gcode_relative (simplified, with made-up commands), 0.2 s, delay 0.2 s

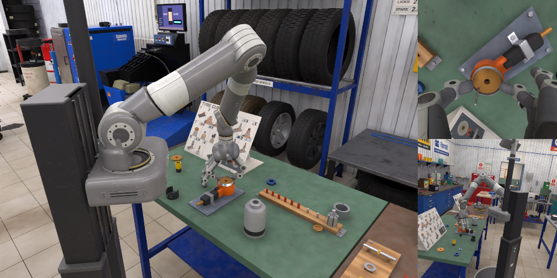R 388 314 77, 0 0 -100, -100 4 0, 48, tips 0 -38 162, 30 94 176, 0 33 165, -30 95 176. Base. Camera 229 -784 752, 8 91 -40, 100 -9 -2

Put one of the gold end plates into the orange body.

G91 G1 X-0.3 Y0.2 Z1.8 A0.0 B0.0 C0.0 S57.5
M100 (thumb) 0.0 -0.8 -0.9
M100 (middle) 0.0 1.9 0.6
